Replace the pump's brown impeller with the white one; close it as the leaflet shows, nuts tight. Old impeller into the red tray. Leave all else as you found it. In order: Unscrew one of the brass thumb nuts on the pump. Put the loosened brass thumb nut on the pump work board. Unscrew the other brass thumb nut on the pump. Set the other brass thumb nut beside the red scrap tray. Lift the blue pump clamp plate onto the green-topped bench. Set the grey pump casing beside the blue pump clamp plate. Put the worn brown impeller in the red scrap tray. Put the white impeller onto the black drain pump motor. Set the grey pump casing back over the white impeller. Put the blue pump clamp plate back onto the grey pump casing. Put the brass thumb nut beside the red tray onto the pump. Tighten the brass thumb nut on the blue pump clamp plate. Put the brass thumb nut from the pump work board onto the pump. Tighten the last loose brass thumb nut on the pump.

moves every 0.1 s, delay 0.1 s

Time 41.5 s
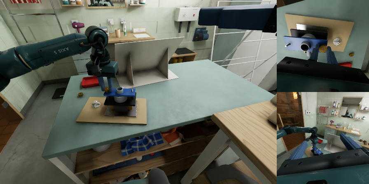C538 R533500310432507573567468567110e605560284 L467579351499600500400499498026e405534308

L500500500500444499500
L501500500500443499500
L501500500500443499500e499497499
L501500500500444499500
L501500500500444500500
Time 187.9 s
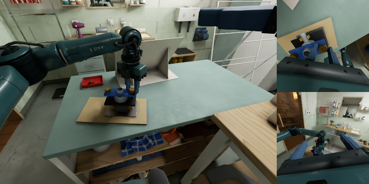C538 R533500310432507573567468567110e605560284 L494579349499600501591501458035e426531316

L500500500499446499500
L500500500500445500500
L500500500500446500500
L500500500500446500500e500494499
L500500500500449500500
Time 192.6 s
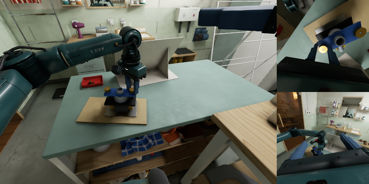C538 R533500310432507573567468567110e605560284 L494579349499600500417499555034e427535317

L500500501500442500500
L501500500500442499500
L501500500500443499500
L500500500500443500500
L500500500499442500500
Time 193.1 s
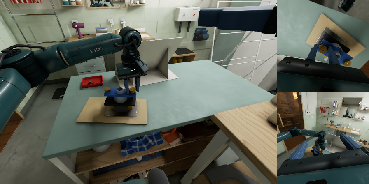C538 R533500310432507573567468567110e605560284 L494579349500600501413500451034e427534317

L500500500499443499500
L500500500500442500500
L500500500500442500500
L500500500500442500500e499495499
L499500500500442500500
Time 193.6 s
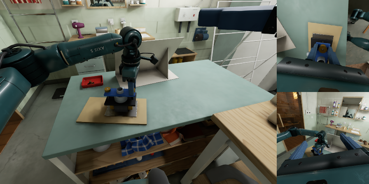C538 R533500310432507573567468567110e605560284 L494579349499600500505500400034e427533316

L500500500500443499500
L500500500500442499500
L500500500500442500500
L500500500500442500500
L501500500499443500500
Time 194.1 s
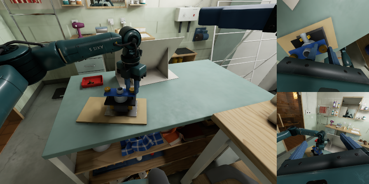C538 R533499310432507573567468567110e605560284 L494579349499600501591501459034e426531316

L500500500499443500500
L500500500500442500500
L500500500500442500500
L500500500500443500500
L500500500500443500500e499495499
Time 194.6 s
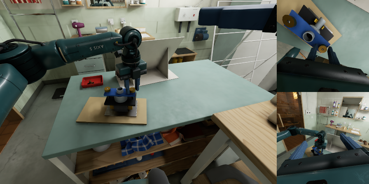C538 R533499310432507573567468567110e605560284 L494579349499600500578500563034e427530316

L500500499500442499500
L500500500500442499500
L500500500499447500500
L500500500499467500500
L500500500
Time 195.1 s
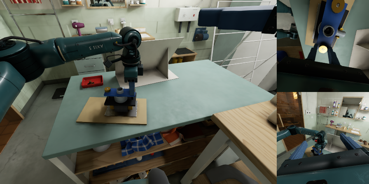C538 R533500310432507573567468567110e605560284 L494579349499600500487500599034e426529316

hold
hold
L500500500500507500466
L500500500500516500500
L500500500500531500500
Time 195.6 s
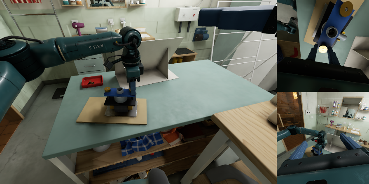C538 R533500310432507573567468567110e605560284 L494579349500600500490500599026e426529316

L500500500501546500500
L500500500501552500500
L500500500500553500500
L500500500501553500500
L500500500501553500500
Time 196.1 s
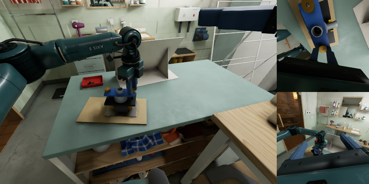C538 R533500310432507573567468567110e605560284 L494579349500600500571500570025e426531316

L500500500501553500500e500499500
L500500500501554500500
L500500500501553500500
L500500500500553500500
L500500500500554500500
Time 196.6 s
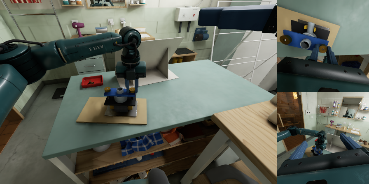C538 R533499310432507573567468567110e605560284 L494579349500600500597500477025e426531316

L501500500501553500500
L501500500501553500500
L501500500501554500500
L501500500501553500500
L501500500501553500500
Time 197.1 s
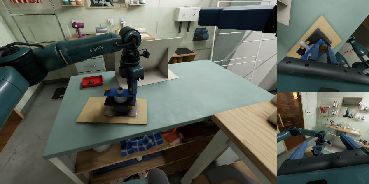C538 R533499310432507573567468567110e605560284 L494579349500600500532500405025e426533316

L501500500501554500500
L501500500501553500500
L501500500501553500500
L501500500501552500500
L501500500501548500500e500499500
